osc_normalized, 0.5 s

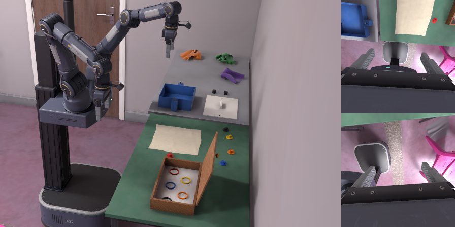R 278 -402 1056, 0 0 -100, 0 -100 0, 110. L 514 -6 1242, 0 0 -100, 0 -100 0, 110. Base. Camera 797 -1983 1968, -11 87 -48, 98 16 7

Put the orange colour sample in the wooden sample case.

[0.000, -0.002, -0.001, 0.000, 0.000, 0.000, -1.00, 0.000, -0.002, 0.000, 0.000, 0.000, 0.000, -1.00, 0.501, -0.669, -0.004]
